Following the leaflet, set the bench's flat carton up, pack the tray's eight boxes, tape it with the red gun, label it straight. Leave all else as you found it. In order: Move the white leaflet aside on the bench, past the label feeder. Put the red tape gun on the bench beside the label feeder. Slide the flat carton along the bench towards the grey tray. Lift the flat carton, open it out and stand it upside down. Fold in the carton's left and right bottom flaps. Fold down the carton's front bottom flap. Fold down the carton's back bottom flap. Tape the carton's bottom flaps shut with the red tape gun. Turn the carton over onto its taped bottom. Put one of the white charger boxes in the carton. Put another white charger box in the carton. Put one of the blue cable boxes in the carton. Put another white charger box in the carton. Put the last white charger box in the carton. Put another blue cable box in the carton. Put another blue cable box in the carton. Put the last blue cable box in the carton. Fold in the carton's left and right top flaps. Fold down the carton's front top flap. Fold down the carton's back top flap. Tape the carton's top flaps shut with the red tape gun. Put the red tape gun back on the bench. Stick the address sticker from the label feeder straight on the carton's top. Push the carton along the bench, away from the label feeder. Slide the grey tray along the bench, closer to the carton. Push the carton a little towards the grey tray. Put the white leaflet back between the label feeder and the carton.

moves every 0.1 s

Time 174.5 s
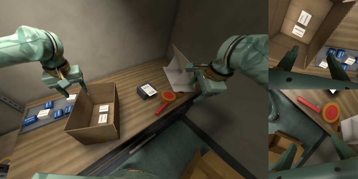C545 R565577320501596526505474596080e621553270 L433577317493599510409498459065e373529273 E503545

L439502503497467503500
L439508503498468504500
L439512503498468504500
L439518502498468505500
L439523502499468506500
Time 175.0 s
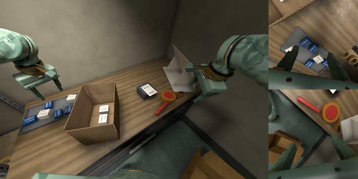C545 R565577320501596526505474596080e621553270 L398581319485599498452491413065e365533260 E503545

L439527503500468507500
L438530503501468507500
L437532502501468508500
L438533502501469508500
L440535503502470509500e501503506
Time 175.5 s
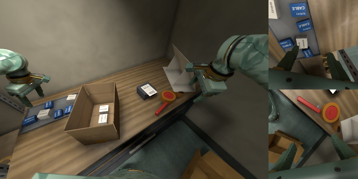C545 R565577320501596526505474596080e621553270 L366597320478597487509489401065e364538256 E503545

L441537503502471509500
L441537503503471510500
L444536501503473510500
L454529501503478508500
L468520501502485506500
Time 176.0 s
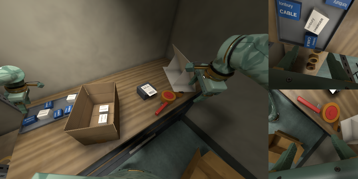C545 R565576320501596526505474596080e621553270 L338615321472593478556497417065e368542265 E503545

L483510501501492504500
L494503500
L498500499
hold
L499503499501500500497
